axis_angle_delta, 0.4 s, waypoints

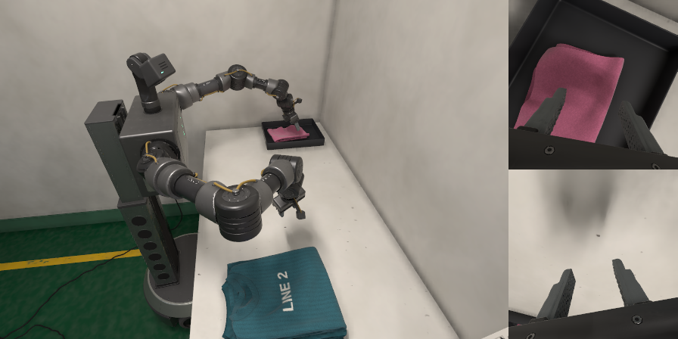R 492 -316 143, 10 33 -94, -91 -34 -22, 49. L 757 373 103, 41 20 -89, 18 -97 -13, 68. Base. Camera 249 -970 875, 14 78 -61, 98 -20 -3

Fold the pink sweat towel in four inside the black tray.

right position: 0.0 0.0 0.0; rotation: -0.13 0.08 0.99 0.1
left position: 4.6 0.2 -3.3; rotation: 0.12 0.10 -0.99 10.0; gripper: 6.5
